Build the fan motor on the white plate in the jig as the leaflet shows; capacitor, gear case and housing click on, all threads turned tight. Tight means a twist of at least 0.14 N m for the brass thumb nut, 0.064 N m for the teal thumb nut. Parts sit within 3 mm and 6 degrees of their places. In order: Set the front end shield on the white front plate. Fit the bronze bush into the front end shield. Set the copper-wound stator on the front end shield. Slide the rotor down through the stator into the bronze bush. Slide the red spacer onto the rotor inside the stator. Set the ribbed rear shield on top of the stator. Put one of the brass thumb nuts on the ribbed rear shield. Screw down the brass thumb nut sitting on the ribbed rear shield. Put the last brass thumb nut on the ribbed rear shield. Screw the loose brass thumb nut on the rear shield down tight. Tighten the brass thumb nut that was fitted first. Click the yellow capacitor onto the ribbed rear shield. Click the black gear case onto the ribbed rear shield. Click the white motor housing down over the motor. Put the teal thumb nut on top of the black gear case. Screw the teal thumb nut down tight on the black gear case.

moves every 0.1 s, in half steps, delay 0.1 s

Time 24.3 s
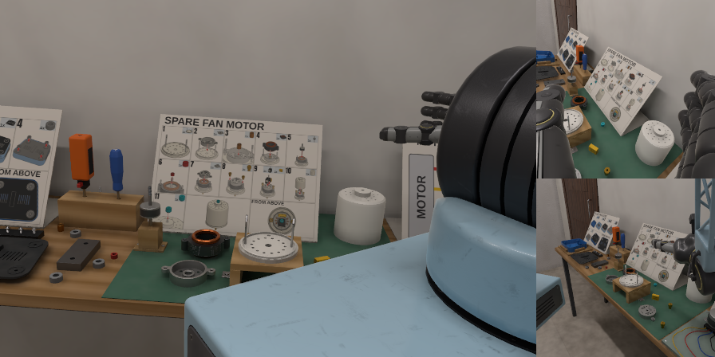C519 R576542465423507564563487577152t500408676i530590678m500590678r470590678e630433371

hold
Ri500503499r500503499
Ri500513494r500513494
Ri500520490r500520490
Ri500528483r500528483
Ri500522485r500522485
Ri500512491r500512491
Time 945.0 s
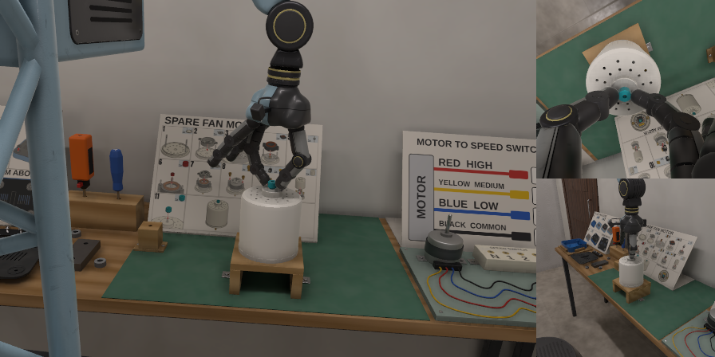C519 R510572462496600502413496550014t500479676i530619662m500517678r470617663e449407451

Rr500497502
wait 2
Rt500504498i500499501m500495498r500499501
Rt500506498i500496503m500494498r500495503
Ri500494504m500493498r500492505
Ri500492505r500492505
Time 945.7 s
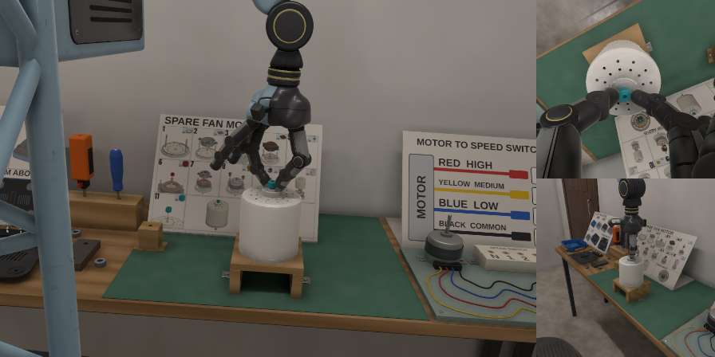C519 R510572462496600502413496550013t500480676i530610668m500516678r470609668e449407451

Ri500492505r500493504
Ri500493504r500494503
hold
hold
R500502500t500508497i500497502m500490496r500497502
Ri500496502r500496502
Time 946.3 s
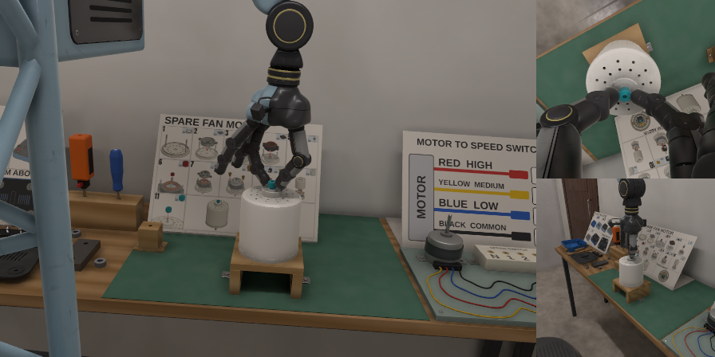C519 R510572462496600502413496550013t500480676i530601673m500516678r470601673e449407451

R502502499i500495502m500489496r500495503
Ri500496502
Ri500497501r500497501
R500502500r500498501
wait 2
Rt500510497m500486495
R500504500m500485494
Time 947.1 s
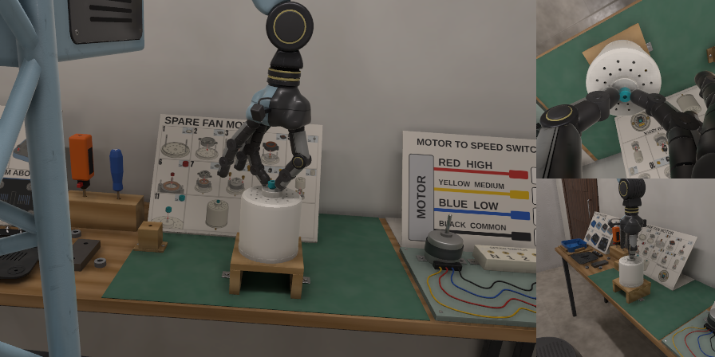C519 R510572462496600502413496550013t500480675i530595676m500516678r470595676e449407451

hold
hold
hold
hold
hold
R500502500500516500500
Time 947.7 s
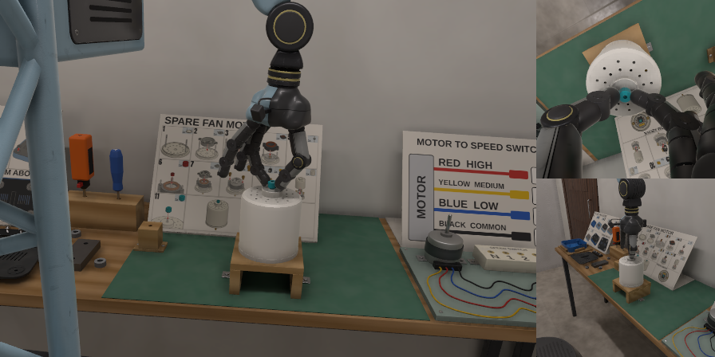C519 R510572462496600502413496550012t500481676i530595676m500516678r470595676e449407451

R500502500500530500500
R500504500500522500500
R500504500500508500500
hold
hold
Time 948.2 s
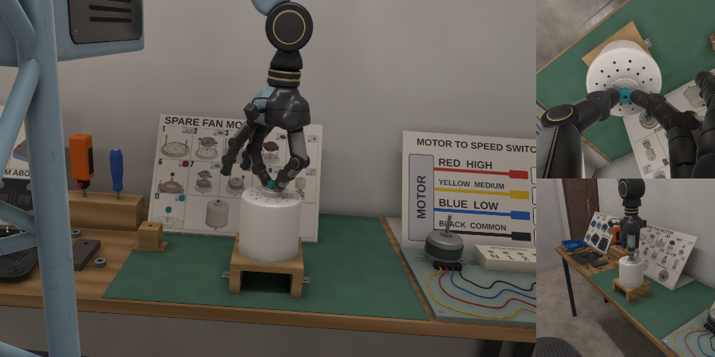C519 R510572462496600503421496562012t500481676i530595676m500516678r470595676e448408452

hold
R500502500500516500500
R500502500500528500500
R500504500500522500500
hold
R500502500500502500500
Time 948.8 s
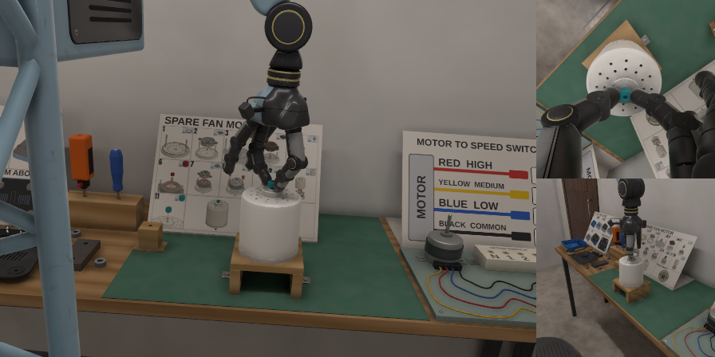C519 R510572462497600503430495572012t500481676i530595676m500516678r470595676e447408452

hold
hold
R500504500500516500500
R500504500500528500500
R498502501500522500500
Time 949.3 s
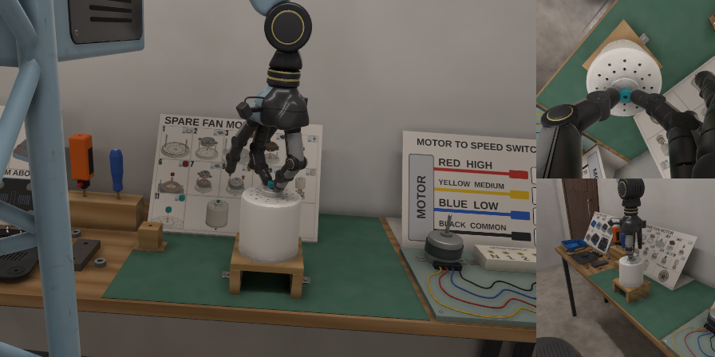C519 R510572462497600503438495578012t500481676i530595676m500516678r470595676e446408452

hold
R500504500500502500500
hold
hold
R500502500500516500500
R500502500500530500500
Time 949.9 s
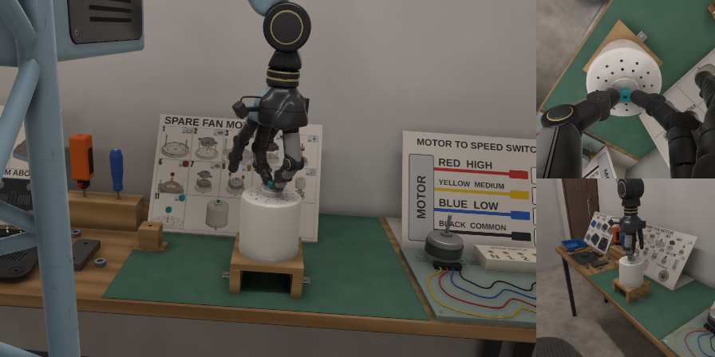C519 R510572462497600504441496581012t500481676i530595676m500516677r470595676e446409452

R499504498500522500500
R499504498500508500500
hold
hold
hold
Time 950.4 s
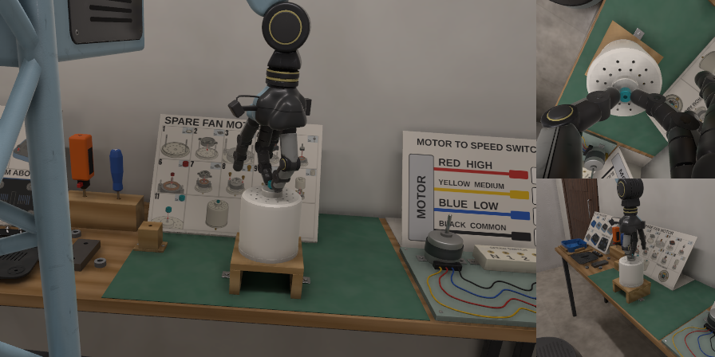C519 R510572462498600504453495588012t500481675i530595676m500516677r470595676e445409453

Rt500512495m500481492
R498504501
Rm500480491
hold
hold
hold
hold
R500506500t500514494m500478490
Rt500515494m500477489
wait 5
R498506501t500517493m500473487
Rm500472487
R497506500t500518493
hold
hold
hold
hold
R498506501500512500500
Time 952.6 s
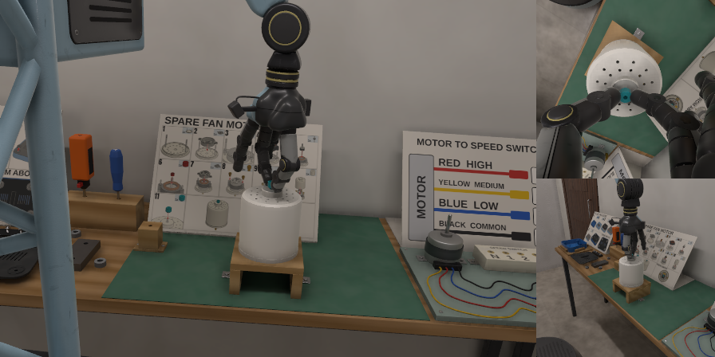C519 R510572462498600504453495588011t500482675i530595676m500516677r470595676e445409453

R498506501500522500500
R497506500500516500500
hold
hold
hold
hold
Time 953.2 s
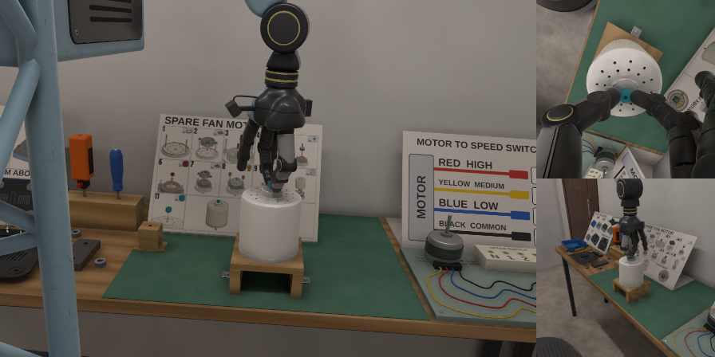C519 R510572462499600504462495593011t500482675i530595676m500516677r470595676e444410453

R498506501498512501500
R498506501498522501500
R498506501500518500500
hold
hold
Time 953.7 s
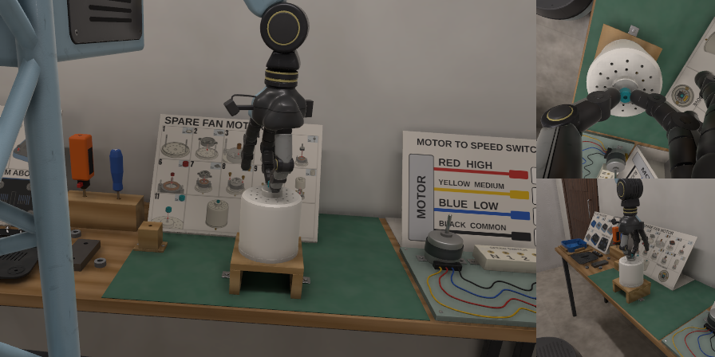C519 R510572462499600504473496596011t500481675i530595676m500516677r470595676e443410453

hold
hold
R500506500500512500500
R500506500500522500500
R500506500500516500500
hold
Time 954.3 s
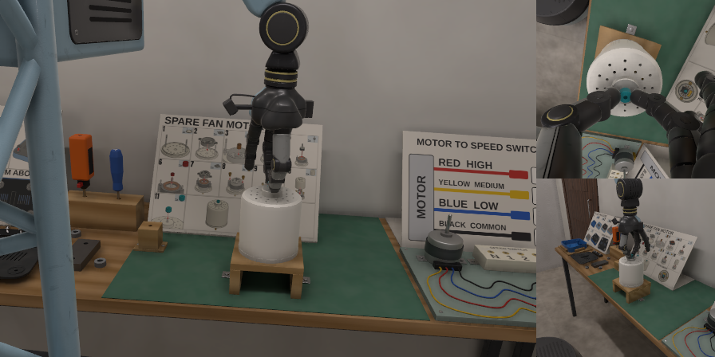C519 R510572462499600504482496598011t500482675i530595676m500516677r470595676e442411453

hold
hold
hold
R498506501500512500500
R498506501500522500500
R497506500500518500500
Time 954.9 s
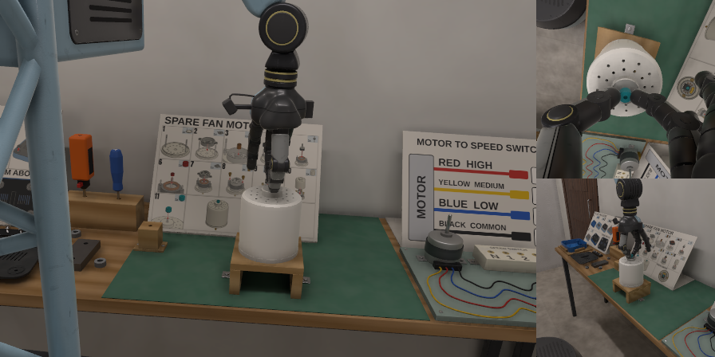C519 R510572462500600504490496599011t500482675i530595676m500516677r470595676e441411454

hold
R500506500
hold
hold
R498504501498512501500
R498504501500522500500
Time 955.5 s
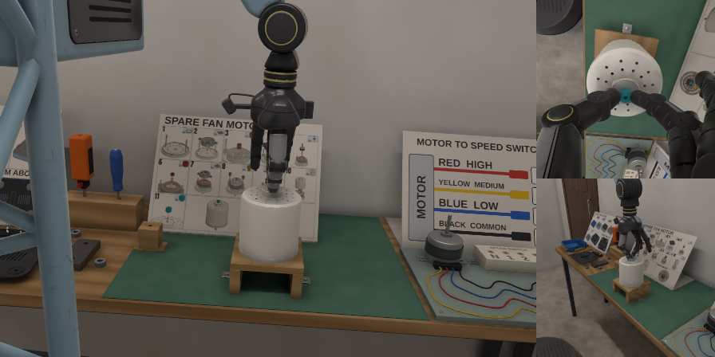C519 R510572462500600504494496600011t500482675i530595676m500516677r470595676e441411454

R500506500500516500500
hold
hold
hold
hold
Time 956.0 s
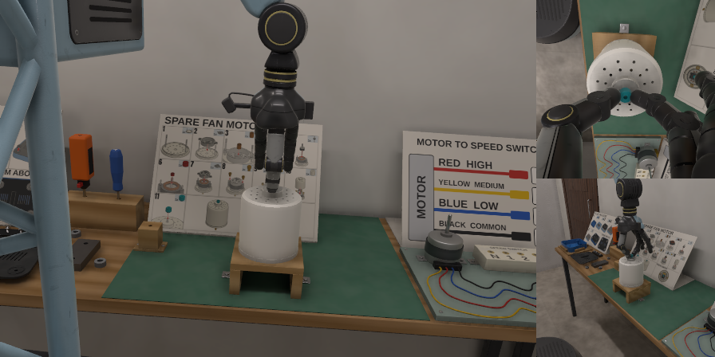C519 R510572462500600504503496600011t500482675i530595676m500516677r470595676e440411454

R498506501500512500500
R498506501500522500500
R498506501500516500500
R500506500500506500500
hold
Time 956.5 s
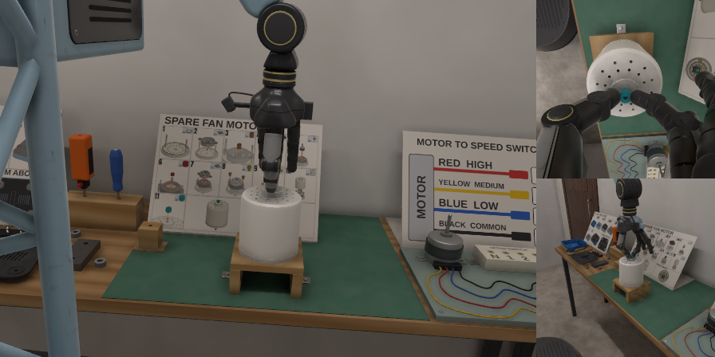C519 R510572462501600504514496599011t500482675i530595676m500516677r470595676e440412454

hold
hold
R500506500500512500500
R500506500500522500500
R500506500500518500500
hold
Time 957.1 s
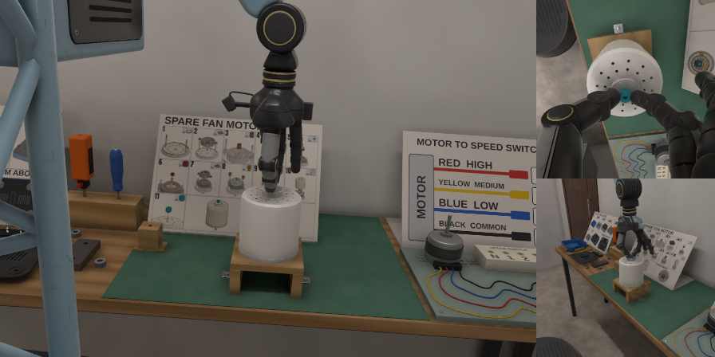C519 R510572462501600504524495597011t500482675i530595676m500516677r470595676e439412454

hold
hold
hold
R500504500500512500500
R498504501500522500500
R498506501500516500500
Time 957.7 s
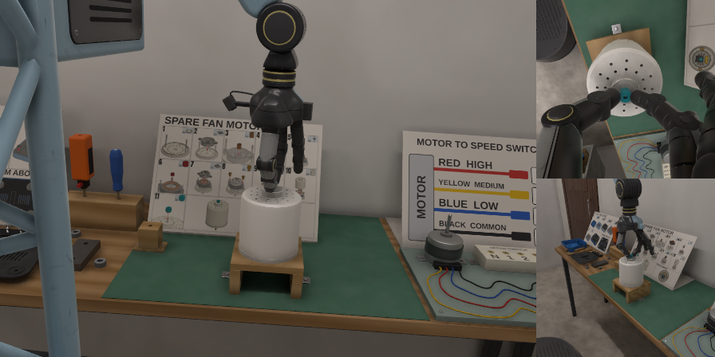C519 R510572462501600504532495595011t500482675i530595676m500516677r470595676e438412454

hold
R500504500
hold
hold
R500506500500512500500
R500506500500522500500
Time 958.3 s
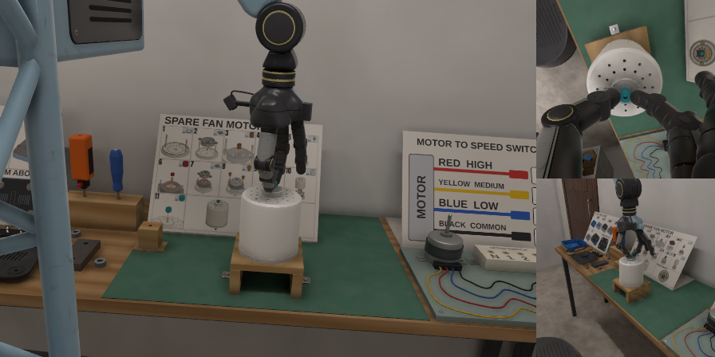C519 R510572462501600504537495593011t500482675i530595676m500516677r470595676e438412454

R500506500500518500500
hold
hold
hold
hold
R498506501499510498500
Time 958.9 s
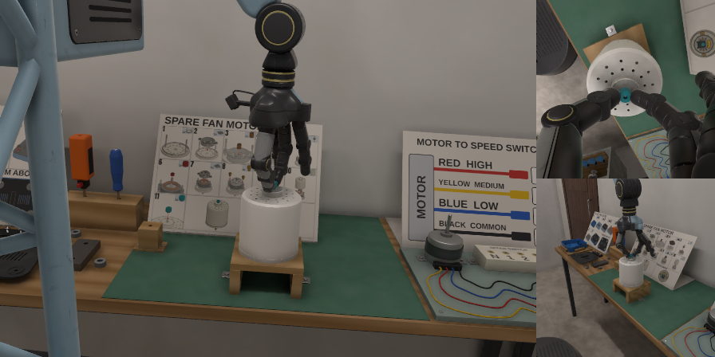C519 R510572462502600504544495590011t500482675i530595676m500516677r470595676e437413454

R498506501499520498500
R498506501500518500500
R500506500
hold
hold
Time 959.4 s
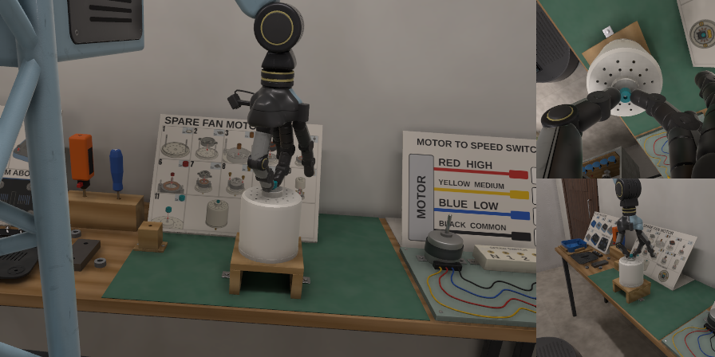C519 R510572462502600504553495585011t500482675i530595676m500516677r470595676e436413455

hold
R500506500498510501500
R499506498500520500500
R499506498500516500500
R500506500500508500500
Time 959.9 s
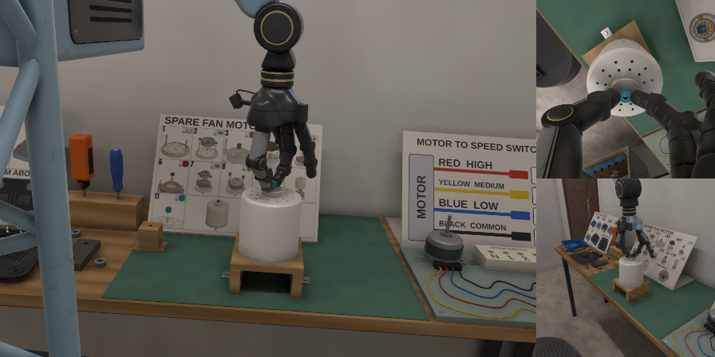C519 R510572462503600504561495579011t500482675i530595676m500516677r470595676e436414455

hold
hold
hold
R500506500500504500500
R500506500500510500500
R500506500500512500500
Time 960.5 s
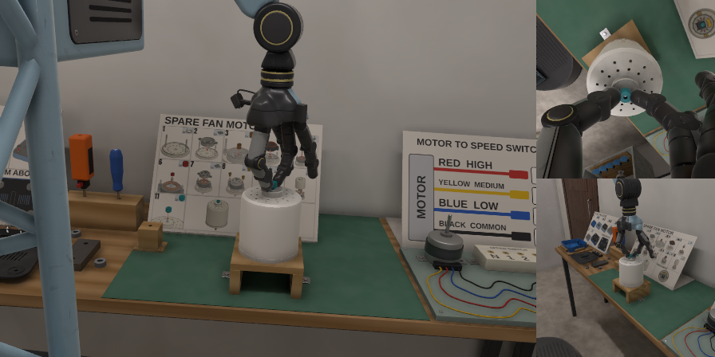C519 R510572462503600504564495577011t500482675i530595676m500516677r470595676e435414455

R500506500500512500500
hold
hold
hold
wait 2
R498506501500512500500
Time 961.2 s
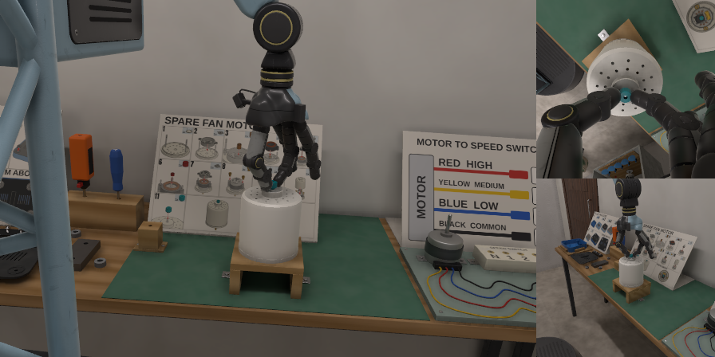C519 R510572462503600504568495573011t500482675i530595676m500516677r470595676e435414455

R498506501500522500500
R498506501499516498500
hold
R500506500500502500500
hold
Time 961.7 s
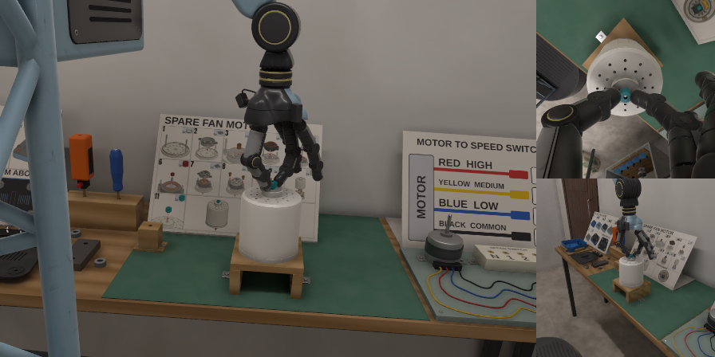C519 R510572462504600503575495566011t500482675i530595676m500516677r470595676e434415455

hold
R498506501500512500500
R498506501500522500500
R500506500500516500500
hold
